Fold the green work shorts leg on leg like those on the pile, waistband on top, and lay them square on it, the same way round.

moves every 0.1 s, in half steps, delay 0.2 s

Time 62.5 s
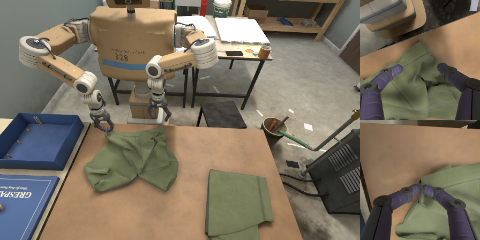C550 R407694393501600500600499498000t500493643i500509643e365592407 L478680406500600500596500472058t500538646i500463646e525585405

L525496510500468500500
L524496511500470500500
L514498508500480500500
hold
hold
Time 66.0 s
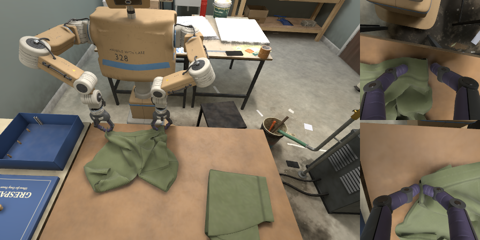C550 R407694393501600500600499498000t500493643i500509643e365592407 L480705407499600500598501520035t500524646i500472646e524605402

Lt500482493i500527490
Lt500475488i500536482
Lt500480491i500528485
Lt500483493i500524488
hold
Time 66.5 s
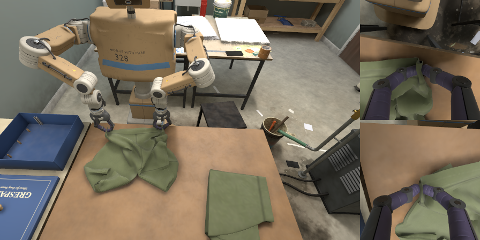C550 R407694393501600500600499498000t500493643i500509643e365592407 L480706408500600500598500520000t500509641i500492640e524606402

Lt500482491i500526486
Lt500481490i500527484
hold
Li500528484
Lt500480490
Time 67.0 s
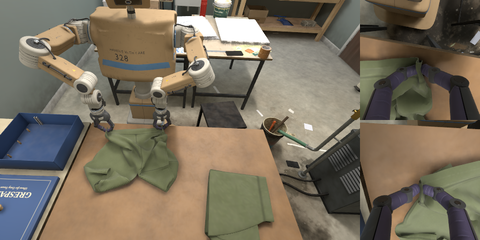C550 R407694393501600500600499498000t500493643i500509643e365592407 L480706408500600500598500519000t500508642i500492642e524606402

R499494503 L500492500
R502476503 L506464491499506498500t500480489i500529483
R504454507498500501500 L513434483497512499500t500479488
R507442507497500502500 L515418479497514499500i500530482
R506440506496500500500 L514416477497514499500
